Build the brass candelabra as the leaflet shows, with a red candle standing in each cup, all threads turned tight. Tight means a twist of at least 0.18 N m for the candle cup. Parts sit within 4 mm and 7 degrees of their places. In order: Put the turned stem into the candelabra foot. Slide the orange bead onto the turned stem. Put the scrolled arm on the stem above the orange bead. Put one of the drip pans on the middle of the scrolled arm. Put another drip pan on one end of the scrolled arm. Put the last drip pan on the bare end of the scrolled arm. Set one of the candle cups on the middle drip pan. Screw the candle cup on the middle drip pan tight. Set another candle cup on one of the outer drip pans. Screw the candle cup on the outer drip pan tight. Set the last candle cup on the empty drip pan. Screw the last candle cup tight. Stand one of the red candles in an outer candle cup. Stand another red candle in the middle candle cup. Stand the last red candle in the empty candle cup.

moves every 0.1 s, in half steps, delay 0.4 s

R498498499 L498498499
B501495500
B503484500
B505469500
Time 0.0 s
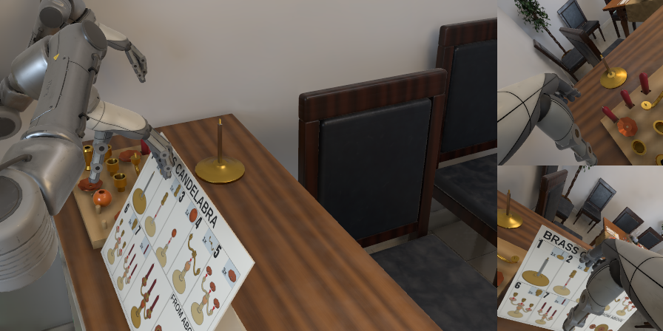C532 R453635459500600500596500528104t509490633i525612635m507613635r489613631e439595366 L422645581500600500404500472104t509510633i525388635m506387635r489387631e348664565

B507456500
B509447499
B510445499
B509448500
B508456500
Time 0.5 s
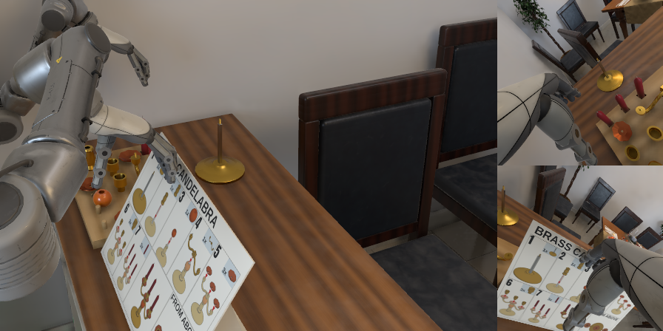C532 R457635452500600499596500528104t509490633i525612635m507613635r489613631e442595360 L426645574500600499404500472104t509510633i525388635m506387635r489387631e351664559

B506468500
B503483500
hold
hold
hold
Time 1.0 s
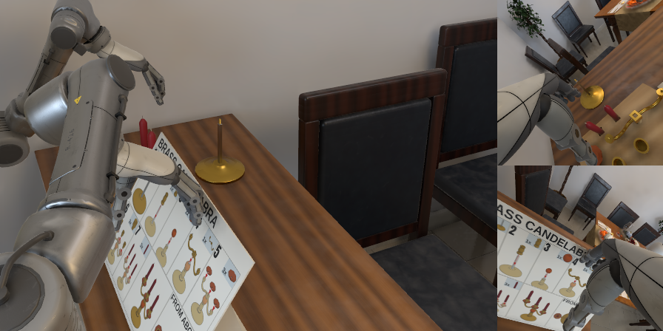C532 R470635426500600500596500527104t509490633i525612635m507613635r489613631e454595335 L439644547500600500404500473104t509510633i525388635m506387635r489387631e363664534

hold
hold
hold
hold
hold
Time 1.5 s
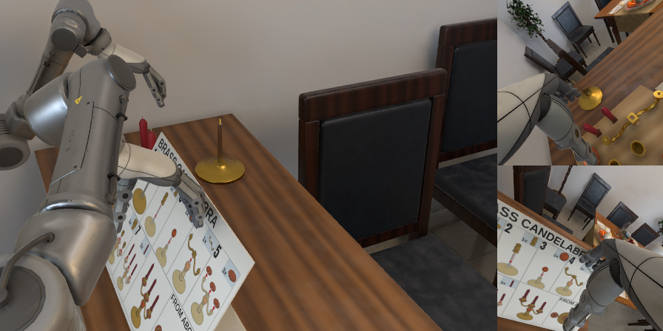C532 R470635425500600500596500528104t509490633i525612635m507613635r489613631e456595331 L439645546500600500404500472104t509510633i525388635m506387635r489387631e365664530

hold
hold
Le490494515
Le473484540
Le460476555
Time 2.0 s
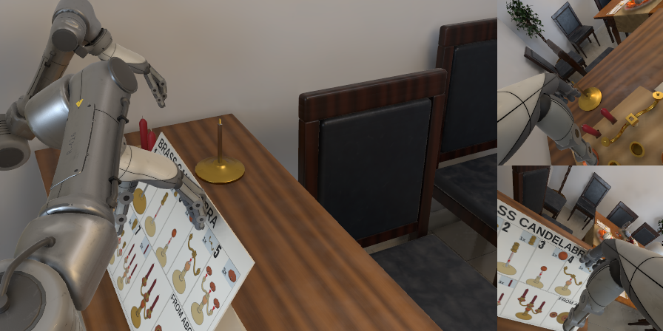C532 R470635424500600500596500527104t509490633i525612635m507613635r489613631e456595331 L440645546500600500404500473104t509510633i525388635m506387635r489387631e365664530

Le458470558
Le464472550
hold
hold
hold
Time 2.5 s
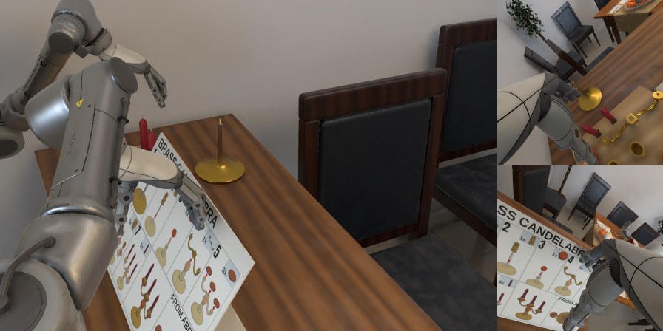C532 R470635424500600500596500527104t509490633i525612635m507613635r489613631e456595331 L440645546500600500404500473104t509510633i525388635m506387635r489387631e360661537

hold
hold
hold
Lr500504501
Lr499525499
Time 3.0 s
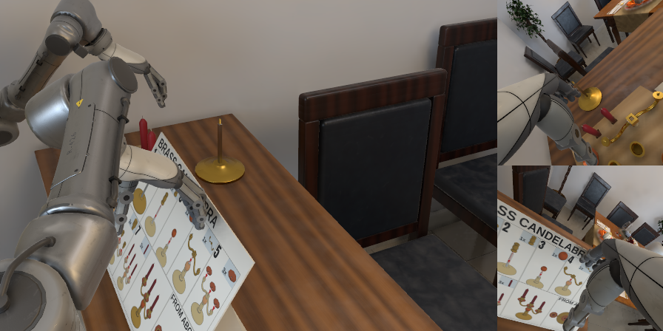C532 R470635424500600500596500527104t509490633i525612635m507613635r489613631e456595331 L440645546500600500404500473104t509510633i525388635m506387635r489387631e355657543

Li501500500r499561478
Lr500564450
Lr502540444
Lr502511461
Lr501501488
Lr500500496
R497498498 L496498499t501496501i500503501m500502500
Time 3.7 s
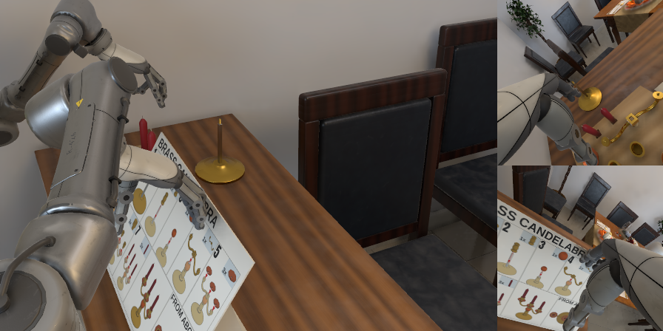C532 R470635424500600500596500527104t509490633i525612635m507613635r489613631e456595331 L440645546500600500404500473104t509510633i526388635m506387635r488454597e355657543

R489494495 L491494503500504500500t501492501i500507501m500506500e485490514
R481486489 L477498509500510500500t502490500i500510500m500509500e464482529
R468478483 L455516516500514500500t502490500i500510500m500511500e423480539
R460476480 L437534522500516500500t502490500i500509499m500511500e390484537
R465478484501500498500 L424546526500518500500t502490500i500509500m500511500e383496515
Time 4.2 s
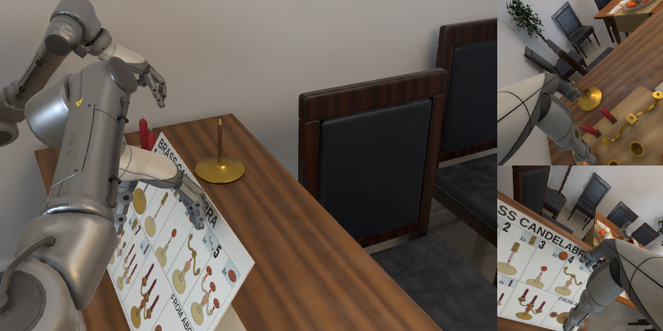C532 R470635424500600500596500527104t509490633i525612635m507613635r489613631e456595331 L439645546500600500404500473103t509508634i526389635m506388635r489457572e355657543

R479486488 L423550525498518499500t502489500i500510500m500511500
R492494494 L422550522498518499500t502490500i500511500m500511500
L423550518500518500500t502490500i500511500m500511500
L425550514500516500500t500499500i500501500m500501500
L434548511500514500500t501487498i499506499m500506498r500500498
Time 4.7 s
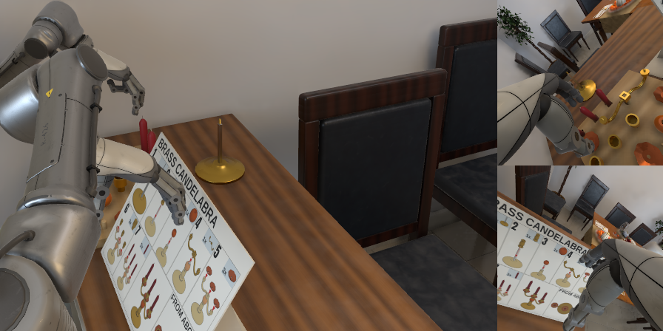C532 R462630420501600501596499527104t509490633i525612635m507613635r489613631e455592328 L425652551500600500401500487070t512492634i526405635m506405635r489457572e333654551

L457538507t500501500i500502500m500502500r500500499
L497498501500500500500t500498500i500505500m500504500
Lt500493499i500505500m500504500
Lt502474494i499512498m500511497r500499498
Lt504460487i498519495m500518494r500500497
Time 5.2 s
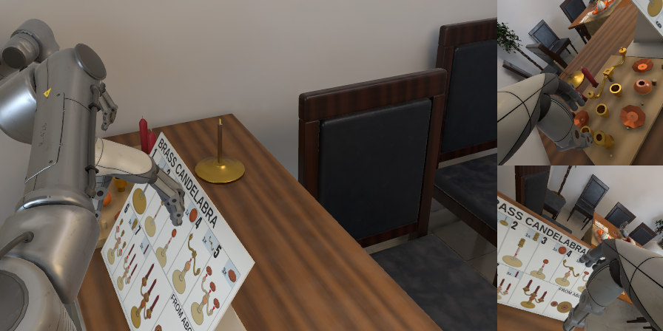C532 R462630420500600501596499527104t509490633i525612635m507613635r489613631e455591328 L410663555501600500400501500046t514479633i525417635m506416634r489457571e309656545

Lt503467487i498517495m500517494r500500497
Lt496521505i501491502m500492503r500500502
Lt494533510i502484504m500485506
Lt494531509r500500503
hold
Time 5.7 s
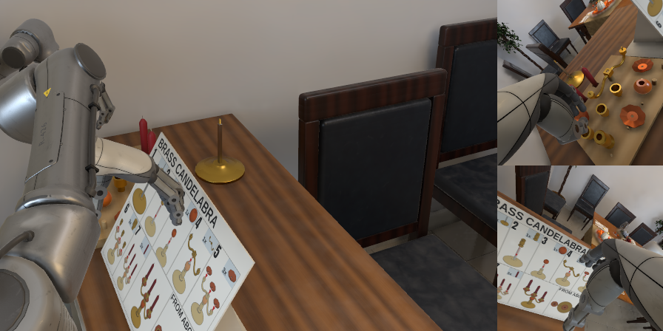C532 R462630420501600501596499527104t509490633i525612635m507613635r489613631e455591328 L409663555501600500400501500001t519450626i524434632m506432631r489456568e309656545

hold
hold
hold
B500499499
B502491498
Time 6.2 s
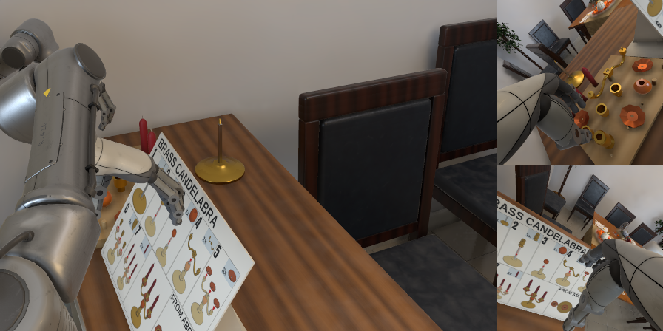C532 R462630420501600501596499527104t509490633i525612635m507613635r489613631e455591328 L409663555501600500400501500042t514478634i526420635m506420636r489457571e309656545

B505476497
B507461496
B509452495
B509452495
B508459496
B505472497
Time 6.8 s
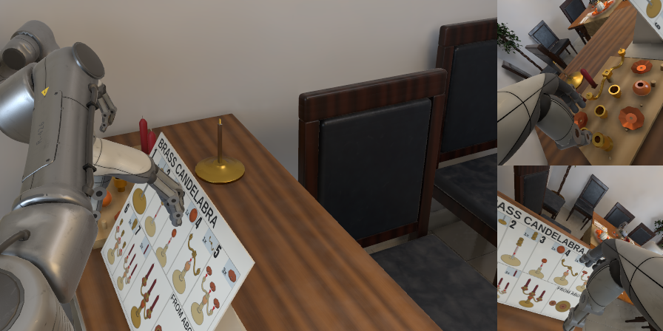C532 R463629417501600500596499527104t509490633i525612635m507613635r489613631e457591323 L411664552501600499400501500043t514479634i526420635m506420636r489457571e312656541

hold
hold
hold
hold
hold
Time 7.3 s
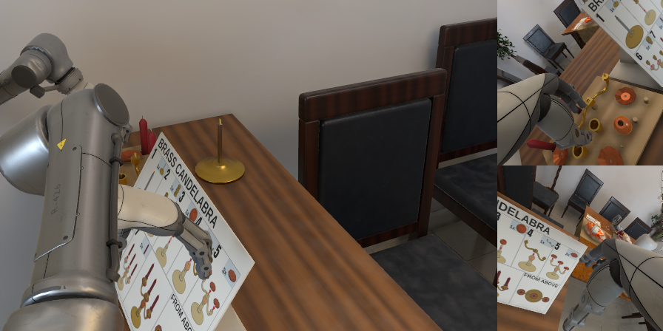C532 R475630391500600501597499525104t509490633i525612635m507613635r489613631e465591301 L425663528500600500400500502043t514479634i526420635m506420636r489457571e323656521

hold
hold
hold
L496498502
L491494506
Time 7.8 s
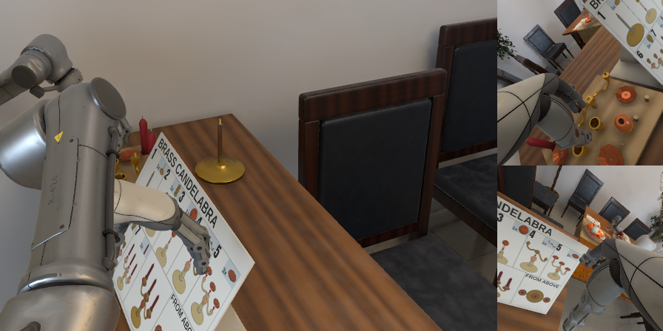C532 R474630393501600500597499525104t509490633i525612635m507613635r489613631e465591301 L424663529501600500400501502043t514479634i526420635m506420636r489457571e324656521

L485492516
L470500535
L457508555
L445512569
L444514576e461486498
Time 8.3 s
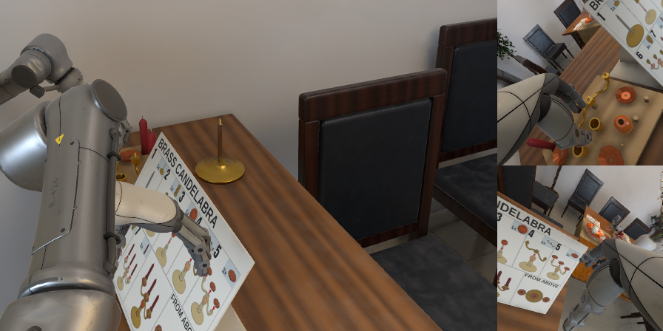C532 R474630393501600500597499525104t509490633i525612635m507613635r489613631e465591301 L423663530501600500400501502043t514479634i526420635m506420636r489457571e323656521

L446512572e469486499
L452510567502500501500e476484504
L465510546e484490502
L481512526
L491508511
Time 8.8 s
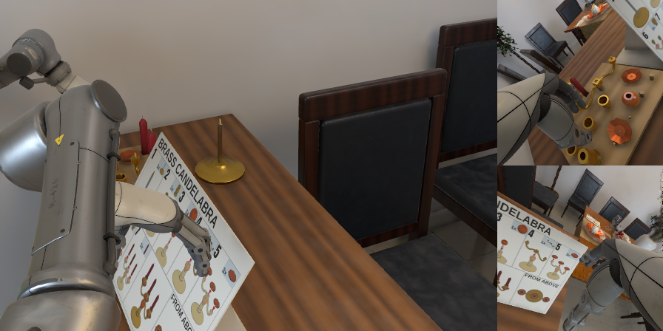C532 R474630393501600500597499525104t509490633i525612635m507613635r489613631e465591301 L412665545501600499400501502043t514479634i526420635m506420636r489457571e313652521

hold
hold
hold
hold
L498498496
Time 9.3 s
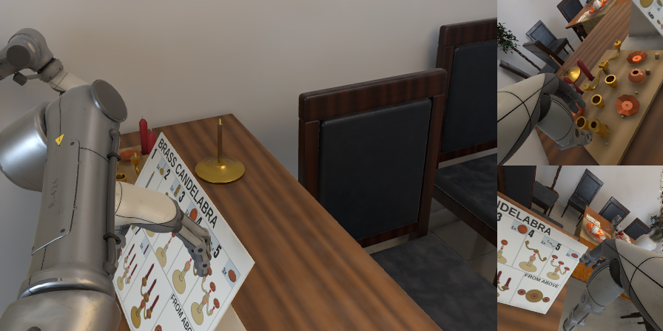C532 R474630393501600500597499525104t509490633i525612635m507613635r489613631e465591301 L405669557500600500400500502043t514479634i526420635m506420636r489457571e308650520

L499496494
hold
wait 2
L499514497
L500532496
L500546496
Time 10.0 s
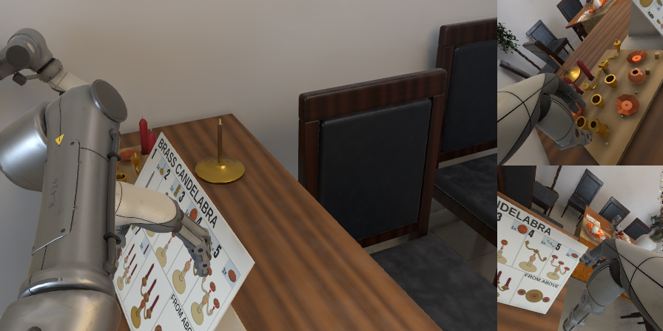C532 R474630393501600500597499525104t509490633i525612635m507613635r489613631e465591301 L404669556500600500400500502043t514479634i526420635m506420636r489457571e308650520

L500550496
L499538497
L499522497
L498512499
L498508499
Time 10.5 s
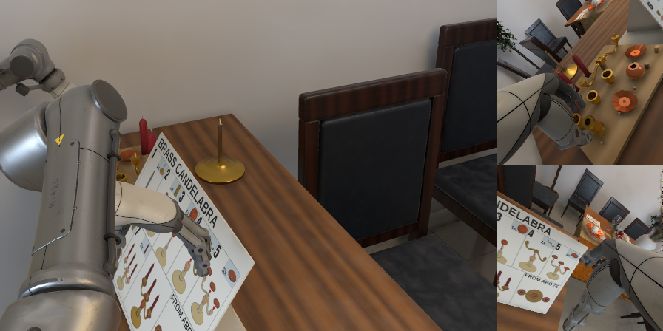C532 R474630393501600500597499525104t509490633i525612635m507613635r489613631e465591301 L405677556500600500400500502043t514479634i526420635m506420636r489457571e308652518

L499504497
hold
hold
Lt501497500i500502500m500502500
Lt501494500i500505500m500506500
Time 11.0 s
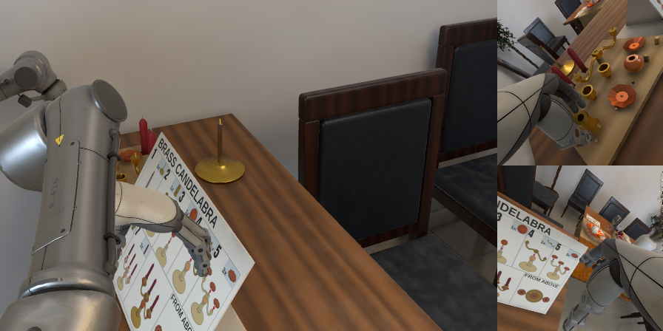C532 R474630393501600500597499525104t509490633i525612635m507613635r489613631e465591301 L405682556500600500400500502043t514479634i526420635m506420636r489457571e308655515

Lt502491500i500509500m500509500
Lt502489500i500511500m500511500
Lt502489500i500511500m500511500
Lt501494500i500506500m500506500
Lt500503500i500506500m500501500
Lt500495498i499502499m500503498
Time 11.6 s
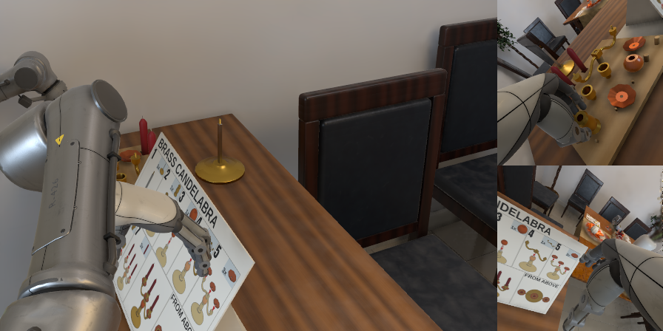C532 R474630393501600500597499525104t509490633i525612635m507613635r489613631e465591301 L405682556500600500400500502029t515472634i526426636m506427636r489457571e308655515

Lt501489496i499503498m500505497r500500497
Lt502487497i499501499
Lt501489497i499503499r500500497
Lt501491498r500500497
Lt500492498i499505498m500506498r500500497
